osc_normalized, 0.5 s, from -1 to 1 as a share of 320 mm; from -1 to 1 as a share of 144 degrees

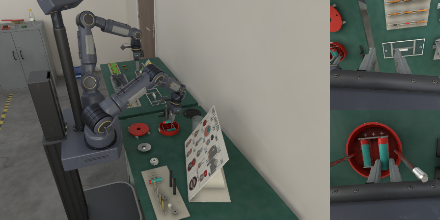R 510 64 55, -21 0 -98, 0 100 0, 17. L 380 372 311, 0 0 -100, 20 98 0, 40. Base. Camera 59 -1211 983, 26 81 -53, 95 -31 -1

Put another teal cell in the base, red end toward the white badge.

[-0.002, -0.001, -0.023, 0.000, 0.001, 0.000, 1.00, -0.001, 0.000, 0.000, 0.000, 0.000, 0.000, 0.27, 0.000, 0.000, 0.000]
